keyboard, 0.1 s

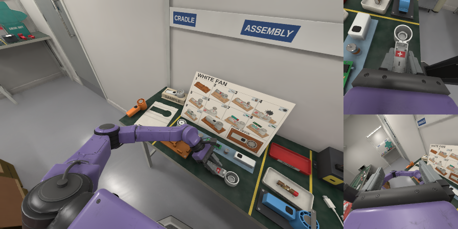R 275 116 54, -58 7 81, 77 36 53, 94. L 206 596 238, 64 58 -50, -62 0 -78, 36. Base. Camera 1545, 0 72 70, 100 0 0

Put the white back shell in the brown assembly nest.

L> a19 r5 w16 j1 x2
